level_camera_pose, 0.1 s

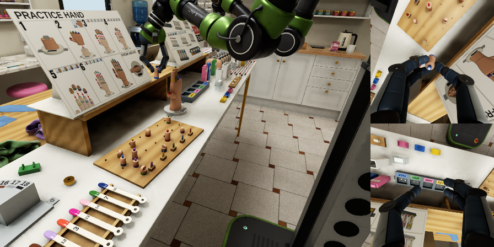R 157 161 1133, 1 100 0, -10 0 -100, 45, tips 0 -31 146, 12 31 147, -12 31 147. L -103 200 814, 6 100 -1, -99 6 -14, 5, tips 0 11 144, 12 -15 146, -12 -9 145. Base. Camera 433, 2 46 89, 100 -4 0
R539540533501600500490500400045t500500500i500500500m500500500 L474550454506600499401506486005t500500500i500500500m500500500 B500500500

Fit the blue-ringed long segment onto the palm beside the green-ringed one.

L481545467507600499400507494000t500491496i500512495m500505498
